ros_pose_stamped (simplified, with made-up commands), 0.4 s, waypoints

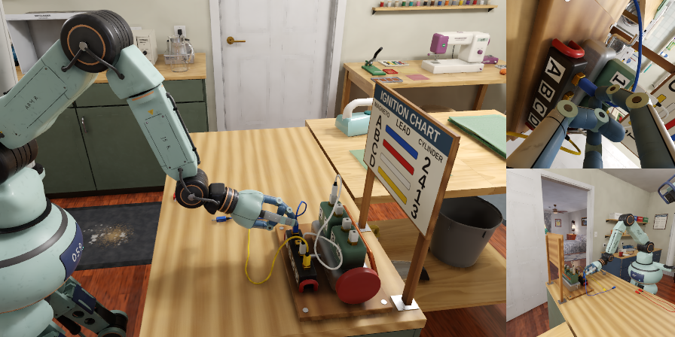R 627 -114 954, 89 -6 -46, 46 -2 89, 21, tips 0 28 103, 8 11 146, -7 11 146. Base. Camera 452 -806 1514, 11 86 -50, 99 -13 -1
pose: {position: {x: 0.6270, y: -0.1142, z: 0.9540}, orientation: {x: 0.621, y: 0.586, z: 0.355, w: 0.380}}
gripper: {position: 0.0206}
thumb: {thumb_x: 0.0000, thumb_y: 0.0283, thumb_z: 0.1026}
index: {index_x: 0.0076, index_y: 0.0108, index_z: 0.1459}
middle: {middle_x: -0.0073, middle_y: 0.0111, middle_z: 0.1461}
base: {forward: 0.0000, left: 0.0000, turn_left: 0.000}

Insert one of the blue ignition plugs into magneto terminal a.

pose: {position: {x: 0.6305, y: -0.1142, z: 0.9597}, orientation: {x: 0.628, y: 0.592, z: 0.345, w: 0.368}}
gripper: {position: 0.0194}
thumb: {thumb_x: 0.0000, thumb_y: 0.0285, thumb_z: 0.1026}
index: {index_x: -0.0045, index_y: -0.0110, index_z: 0.1340}
middle: {middle_x: 0.0055, middle_y: -0.0118, middle_z: 0.1330}
base: {forward: 0.0000, left: 0.0001, turn_left: 0.000}
